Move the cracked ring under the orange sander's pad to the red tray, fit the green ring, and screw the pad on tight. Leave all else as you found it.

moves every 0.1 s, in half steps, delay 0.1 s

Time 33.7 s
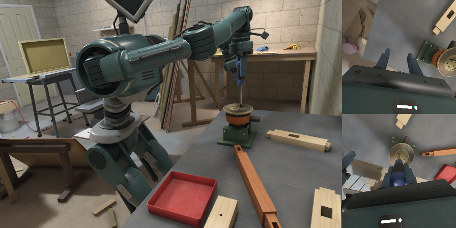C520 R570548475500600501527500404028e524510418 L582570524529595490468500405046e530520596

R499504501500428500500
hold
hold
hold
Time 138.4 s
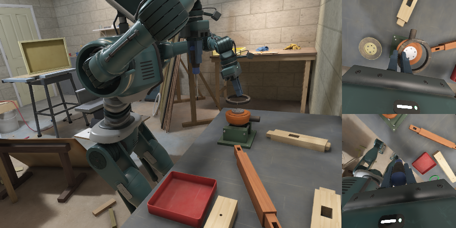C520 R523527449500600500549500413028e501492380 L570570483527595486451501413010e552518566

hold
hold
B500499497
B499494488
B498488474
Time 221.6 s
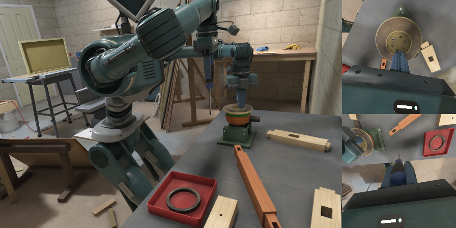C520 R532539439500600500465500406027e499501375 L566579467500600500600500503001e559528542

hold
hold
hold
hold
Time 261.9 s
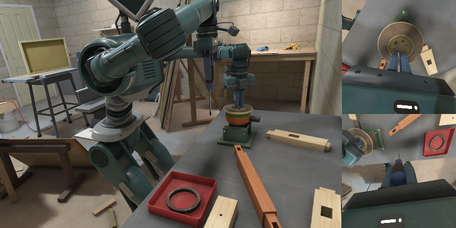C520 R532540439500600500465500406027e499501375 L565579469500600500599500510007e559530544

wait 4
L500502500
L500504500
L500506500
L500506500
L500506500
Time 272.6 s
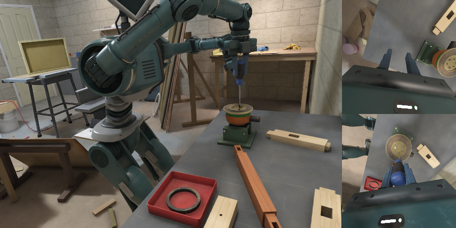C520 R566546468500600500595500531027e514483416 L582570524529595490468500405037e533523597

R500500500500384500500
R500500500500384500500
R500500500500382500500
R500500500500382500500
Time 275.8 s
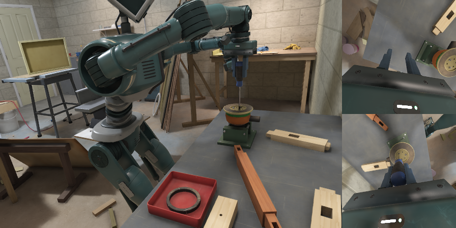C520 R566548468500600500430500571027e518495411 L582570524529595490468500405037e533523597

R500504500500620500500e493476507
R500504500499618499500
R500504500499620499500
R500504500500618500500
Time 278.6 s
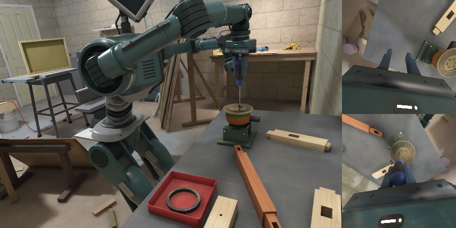C520 R566546468499600500438500579027e518493412 L582570524529595490468500405037e533523597

R500500500500384500500
R500500500500382500500e503510497
R500500500500384500500
R500498500500384500500
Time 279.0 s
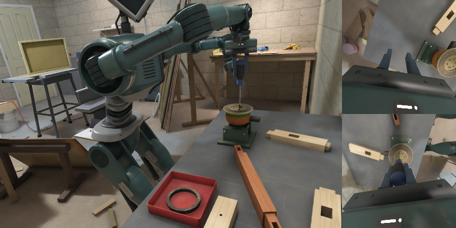C520 R567546468500600499400500507027e519497411 L582570524529595490468500405037e533523597

R500500500500384500500
R500500500501384501500
R500500500501382501500
R500500500500382500500
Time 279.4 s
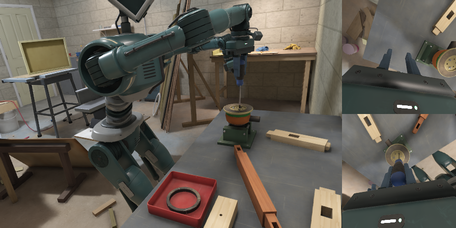C520 R567546468499600500427499431027e520500410 L582570524529595490468500405037e533523597

R500504500500388500500
R499508501500412500500
R500512503500450500500
R500508500500518500500
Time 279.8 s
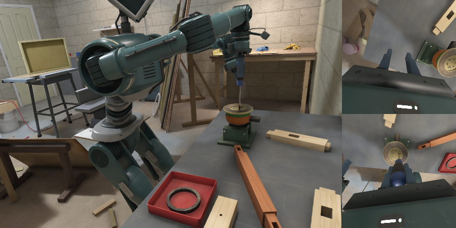C520 R567547468499600500489500401027e521503410 L582570524529595490468500405037e533523597

R500504500500580500500
R500504500500612500500e496486499
R500504500500618500500
R500504500500618500500
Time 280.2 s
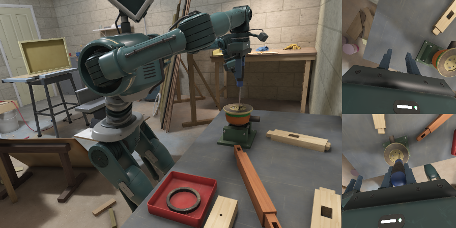C520 R566548468499600500431500428027e521502410 L582570524529595490468500405037e533523597

R500504500500618500500
R500504500500618500500
R500504500500618500500
R500504500500618500500e494480503
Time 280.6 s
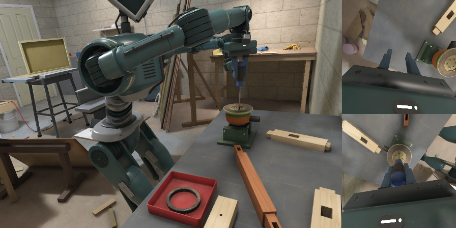C520 R566548468499600500400499492027e520500410 L582570524529595490468500405037e533523597

R500504500500618500500
R500504500499618499500
R500504500497620500500
R501504501499618501500
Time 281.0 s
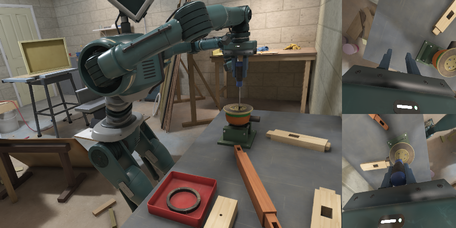C520 R566548468500600500427500568027e519496410 L582570524529595490468500405037e533523597

R500504500500618500500
R500504500499618499500
R500504500499618499500e492476509
R500504500499620501500
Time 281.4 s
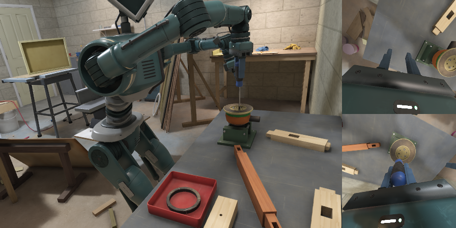C520 R566548468500600500512500599027e517491412 L582570524529595490468500405037e533523597

R500504500500620500500
R500504500500618500500
R500504500499618501500
R501504501499618501500
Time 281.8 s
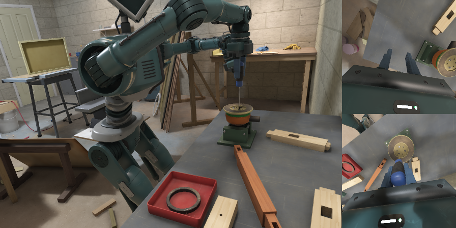C520 R566548468500600500582500557027e516487414 L582570524529595490468500405037e533523597

R501504501499612501500
R500504500499574499500
hold
R501504499500506500500
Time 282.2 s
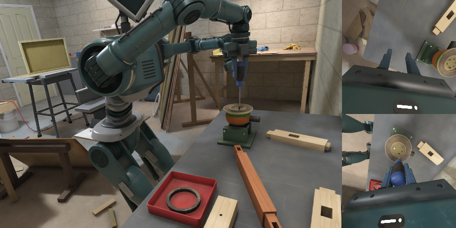C520 R566548469500600500600500508027e514484416 L582570524529595490468500405037e533523597

R501504499
R500502500
R500496500
R500490500500492500500
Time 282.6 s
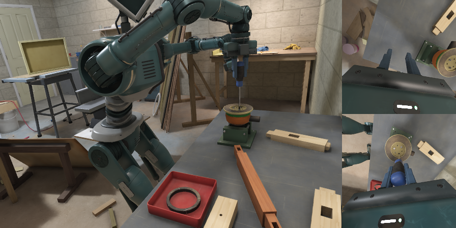C520 R566548469500600500600500508027e514484416 L582570524529595490468500405037e533523597

R500488500500454500500e500500497
R501494499500412500500e504510493
R501500499500388500500
R500500500500384500500
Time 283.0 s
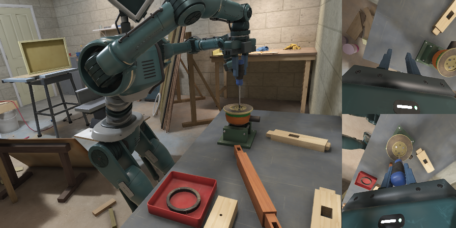C520 R566546468500600500588501548027e515485415 L582570524529595490468500405037e533523597

R500498500500384500500
R499500499500384500500
R499500499501384501500
R500500500501384501500
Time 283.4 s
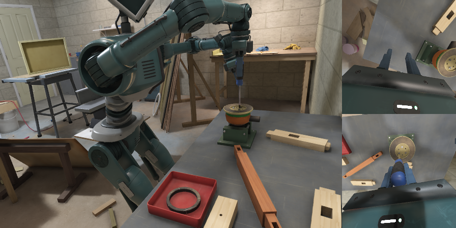C520 R566546468500600500513500599027e517491412 L582570524529595490468500405037e533523597

R500500500500384500500
R500500500501382499500
R500500500500384500500e504512496
R500500500500384500500
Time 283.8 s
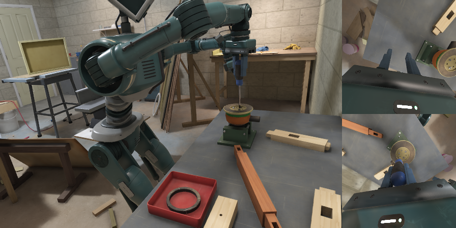C520 R566546468500600500444500583027e518494411 L582570524529595490468500405037e533523597

R501500501500384500500
R500500500500384500500
R500500500500382500500
R500500500500382500500
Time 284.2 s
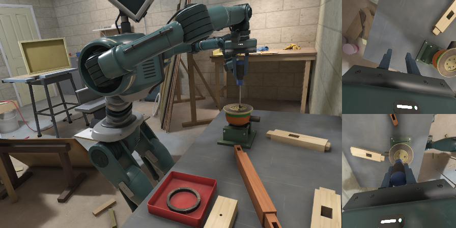C520 R567546468500600500401500514027e520497411 L582570524529595490468500405037e533523597

R500500500500382500500
R500500500500384500500
R500500500500384500500
R500500500500384500500
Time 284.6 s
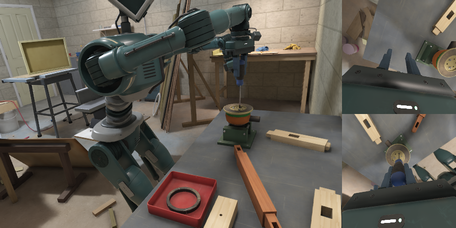C520 R567546468500600500423500436027e521501410 L582570524529595490468500405037e533523597

R500500500500384500500
R500502500500388500500
R499508501500414500500
R499512501500450500500
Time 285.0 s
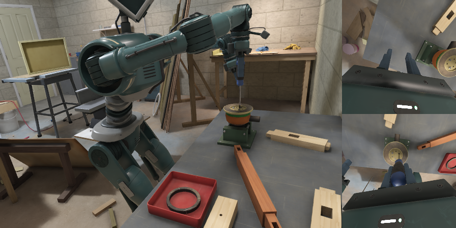C520 R567547468500600500493500400027e521504410 L582570524529595490468500405037e533523597

R500510500500518500500e500494503
R501504499500580500500
R500504500500610500500
R500504500500618500500
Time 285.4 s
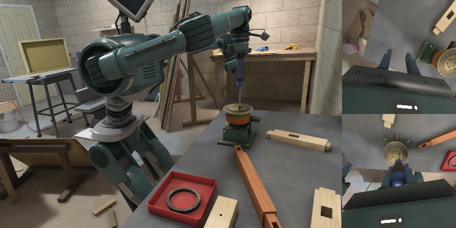C520 R566548468500600500460500408027e521503410 L582570524529595490468500405037e533523597

R500504500500618500500
R503504500500618500500
R503504500500618500500
R500504500500618500500
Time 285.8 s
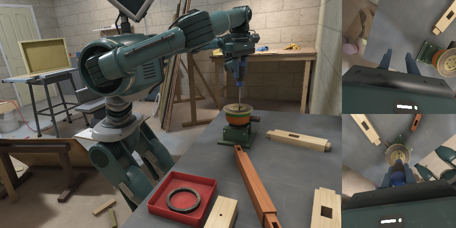C520 R567548468499600500405499468027e520501410 L582570524529595490468500405037e533523597

R500504500499618499500
R500504500500618500500
R501504499500618500500e494480503
R500504500500618500500
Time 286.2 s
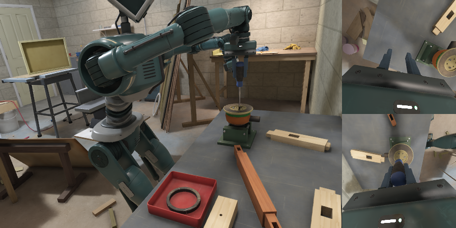C520 R566548468499600500413499549027e519498410 L582570524529595490468500405037e533523597

R500504500499618499500
R501504501497618500500
R501504501500618500500
R500504500500618500500
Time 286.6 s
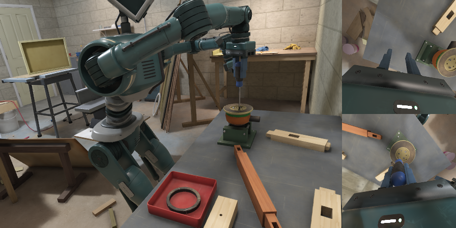C520 R566548468499600500468500595027e519495411 L582570524529595490468500405037e533523597

R500504500499618499500
R501504501499618499500
R501504501499618501500e492476511
R501504499500620500500
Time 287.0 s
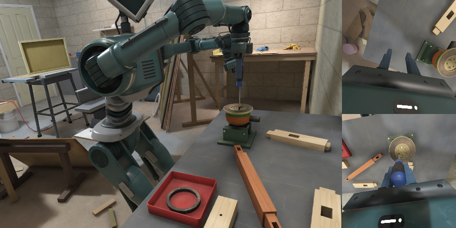C520 R566548468500600500548500588027e517491412 L582570524529595490468500405037e533523597

R500504500500620500500
R500504500499612499500
R501504501497572500500
hold
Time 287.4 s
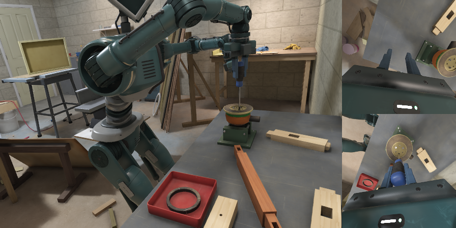C520 R566548468500600500596500527027e515486414 L582570524529595490468500405037e533523597

R501504499500506500500
hold
hold
R500496500
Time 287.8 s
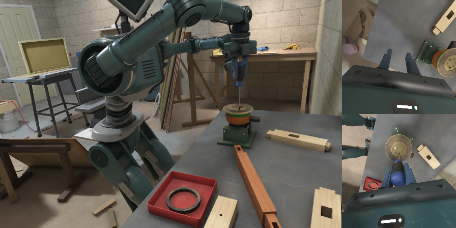C520 R566548468499600500598500522027e515486415 L582570524529595490468500405037e533523597

R500490500500492500500
R500488500500454500500
R500494500500412500500
R500500500500390500500
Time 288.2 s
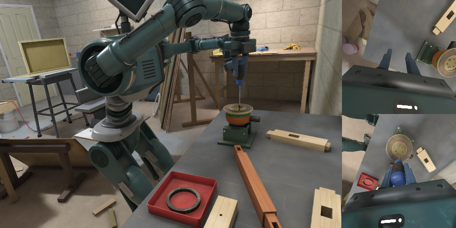C520 R566546468499600500591501542027e515486415 L582570524529595490468500405037e533523597

R501500499500384500500
R500498500501384499500
R500500500501384499500
R500500500500384500500
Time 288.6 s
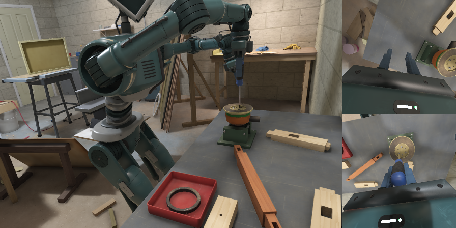C520 R566546468500600500531500595027e517490412 L582570524529595490468500405037e533523597

R501500499500382500500e506514497
R500500500500382500500
R499500499500384500500
R500500500500384500500
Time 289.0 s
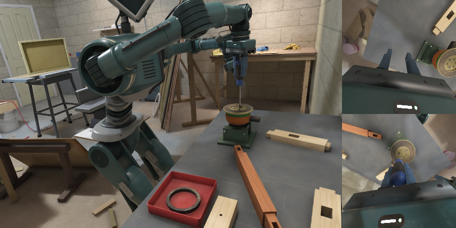C520 R566546468500600500449500586027e518494411 L582570524529595490468500405037e533523597

R500500500500384500500
R500500500500382500500
R500500500500384500500
R500500500500384500500
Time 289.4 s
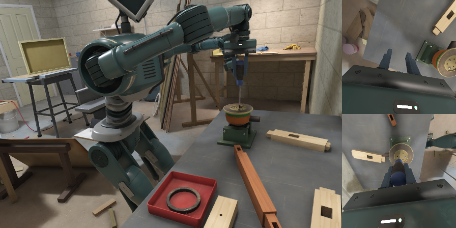C520 R567547468500600500402500520027e520498410 L582570524529595490468500405037e533523597

R500500500500384500500
R500500500500382500500
R500500500500382500500
R500500500500384500500e503504503
